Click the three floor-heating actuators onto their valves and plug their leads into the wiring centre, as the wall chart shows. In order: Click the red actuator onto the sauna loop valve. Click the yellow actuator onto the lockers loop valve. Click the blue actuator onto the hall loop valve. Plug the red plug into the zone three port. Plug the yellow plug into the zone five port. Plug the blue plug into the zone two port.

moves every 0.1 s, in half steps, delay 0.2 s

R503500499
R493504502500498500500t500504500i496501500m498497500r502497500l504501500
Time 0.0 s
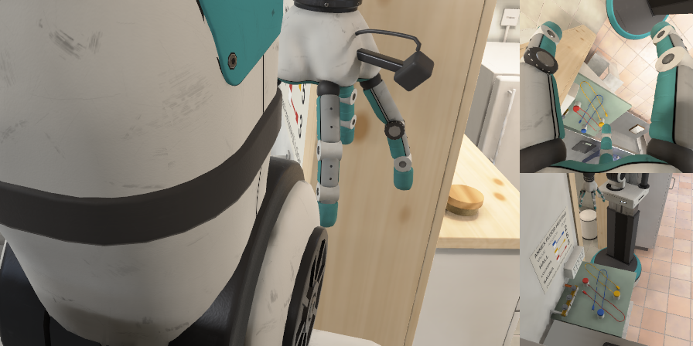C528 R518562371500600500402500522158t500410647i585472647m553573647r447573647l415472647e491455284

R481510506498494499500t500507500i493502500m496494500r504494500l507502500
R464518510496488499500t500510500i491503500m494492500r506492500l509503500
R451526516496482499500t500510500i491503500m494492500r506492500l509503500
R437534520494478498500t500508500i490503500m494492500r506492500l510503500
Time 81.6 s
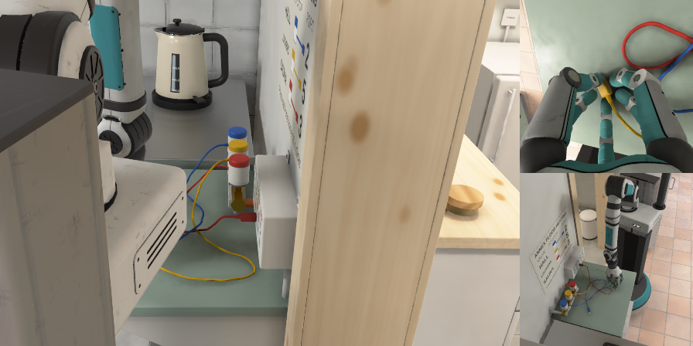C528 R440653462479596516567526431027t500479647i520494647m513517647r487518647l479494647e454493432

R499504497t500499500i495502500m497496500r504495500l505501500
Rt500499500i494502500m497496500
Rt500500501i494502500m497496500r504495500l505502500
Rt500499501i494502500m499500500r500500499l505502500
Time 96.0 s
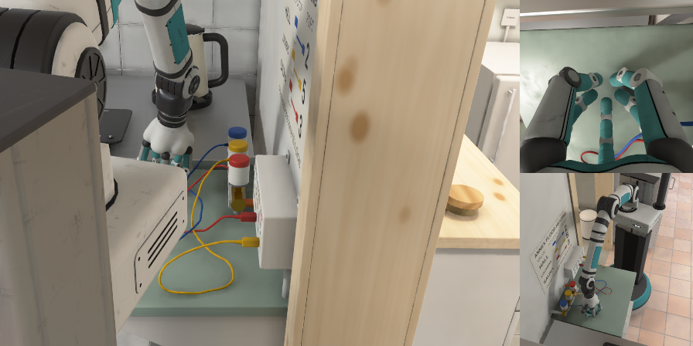C528 R454651528484596521560526425027t500478647i520493646m513518647r487517647l480493646e460517444

R486496516m499499499
R490494511m499499499
R494486504
R501478496
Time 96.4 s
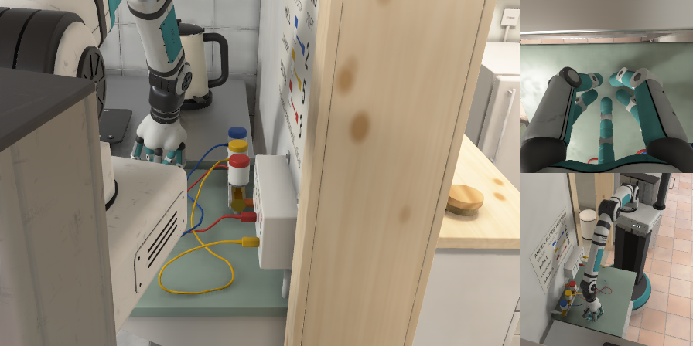C528 R450651532484596521560526425027t500478647i520493646m513518647r487517647l480493646e458520444

R518480485
R533488474
R537494469
R533498474
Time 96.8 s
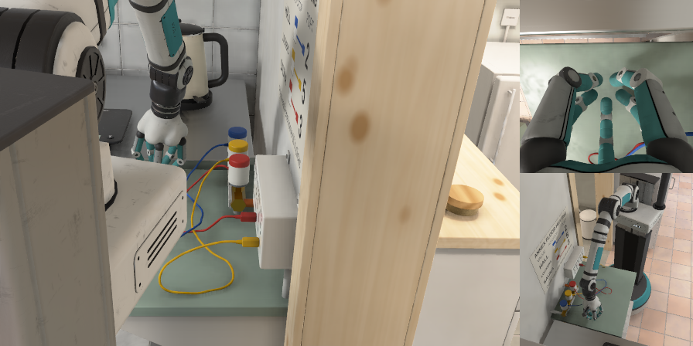C528 R454648530484596521560527425027t500478647i520493646m513518647r487517647l480493646e460516443

R519498483
hold
hold
hold
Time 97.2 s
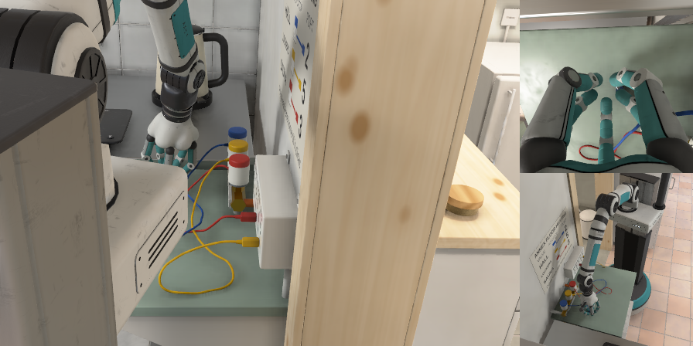C528 R458647526484596521560527425027t500478647i520493646m513518647r487517647l480493646e463513442

R522504487500496500500
R541510474500494500500
R540510472
R527510473
R512512483
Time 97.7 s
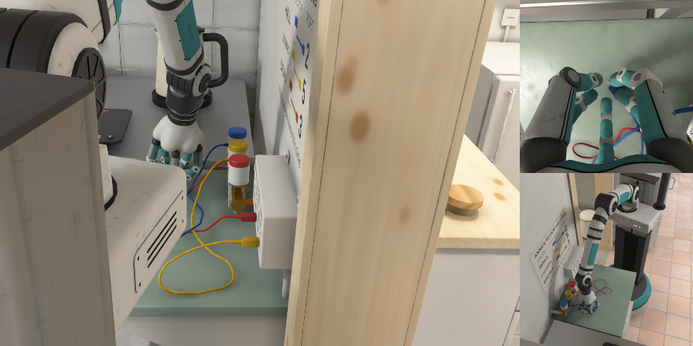C528 R463649523483596520562527426027t500478647i520493646m513518647r487517647l480493646e466513442

R503512492
R497510501
R493506508
R487502512
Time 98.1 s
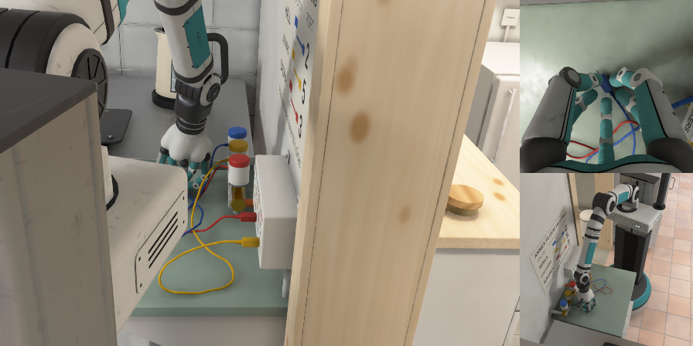C528 R465652521483596520562526426027t500478647i520493646m513518647r487517647l480493646e467514442

R483498517
R481498523
R480498527
R477498528
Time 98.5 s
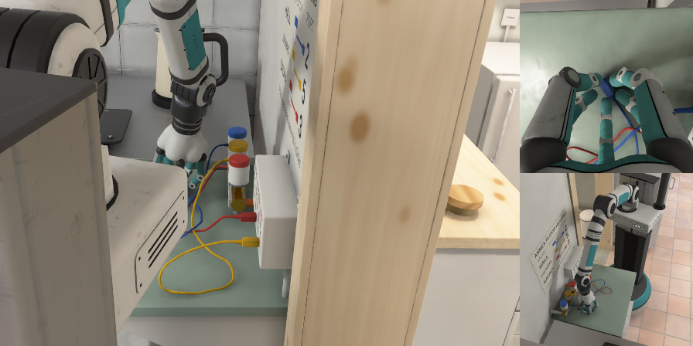C528 R462653524483596520562526426027t500478647i520493646m513518647r487517647l480493646e465517443

R477496528
R479498522
R486498516
R494494506
